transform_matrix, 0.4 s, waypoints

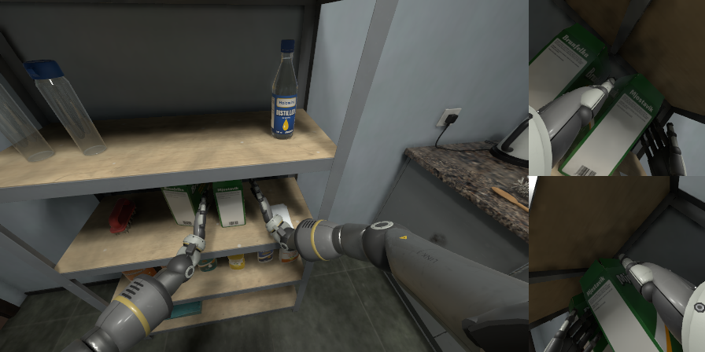R 608 -10 949, 20 96 19, 84 -27 48, 24, tips 46 87 63, 22 118 85, 4 129 85, -15 122 82, -33 102 73. L 595 56 938, 44 -90 6, -85 -44 -29, 24, tips 47 -87 63, 22 -118 85, 3 -129 85, -15 -122 82, -33 -101 74. Camera 153 -13 1413, 77 -12 -62, -16 -99 0
right matrix: -0.511 0.836 0.200 0.608 -0.060 -0.268 0.962 -0.010 0.857 0.480 0.187 0.949; gripper: 0.024; thumb: 0.046 0.087 0.063; index: 0.022 0.118 0.085; middle: 0.004 0.129 0.085; ring: -0.015 0.122 0.082; little: -0.033 0.102 0.073
left matrix: -0.290 -0.850 0.440 0.595 -0.076 -0.438 -0.896 0.056 0.954 -0.293 0.062 0.938; gripper: 0.024; thumb: 0.047 -0.087 0.063; index: 0.022 -0.118 0.085; middle: 0.003 -0.129 0.085; ring: -0.015 -0.122 0.082; little: -0.033 -0.101 0.074

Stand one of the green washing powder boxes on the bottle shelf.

right matrix: -0.342 0.909 0.241 0.653 0.006 -0.254 0.967 -0.006 0.940 0.332 0.081 0.926; index: 0.022 0.121 0.081; ring: -0.015 0.121 0.082; little: -0.033 0.104 0.071
left matrix: -0.343 -0.898 0.275 0.656 0.004 -0.294 -0.956 0.051 0.939 -0.327 0.105 0.928; index: 0.022 -0.121 0.081; little: -0.033 -0.103 0.072
